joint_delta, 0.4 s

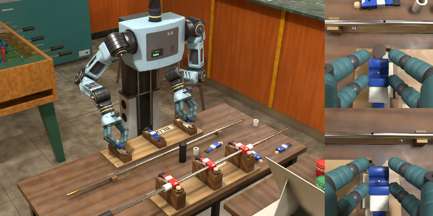R joints -42 18 37 136 44 -66 78, 344 -407 944, 61 0 -79, 2 -100 1, 22, tips 19 -19 131, 19 19 131, -19 20 132, -19 -20 131. L joints 0 10 -63 125 -29 -98 146, 337 -1 936, 61 0 -79, 1 -100 0, 21, tips 19 19 131, 19 -19 131, -19 -20 132, -19 20 131. Torso joints 784. Base. Camera 1655 -1146 1922, -71 52 -48, 59 80 0

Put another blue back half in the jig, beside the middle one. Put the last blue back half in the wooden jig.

R488478493498495520494501t500500500i500500500m500489496r500510497 L500500500500500500500501t500500500i500500501m500511497r500490497 B500500500
